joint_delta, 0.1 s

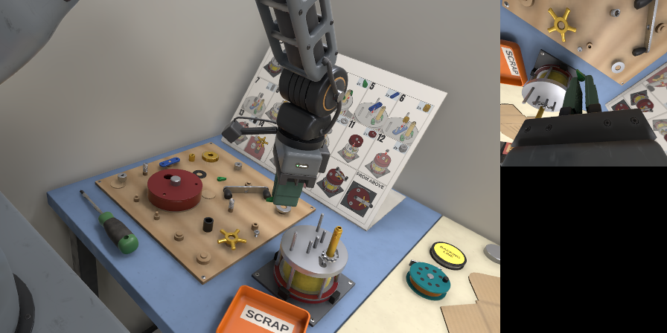R joints 4 41 103 1 37 43, 521 -28 95, 0 1 -100, 73 69 1, 9. Torso joints 519. Base. Camera 58 -277 455, 70 49 -52, 64 -75 15

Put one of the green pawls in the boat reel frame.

R515484515500501576498 B500500500
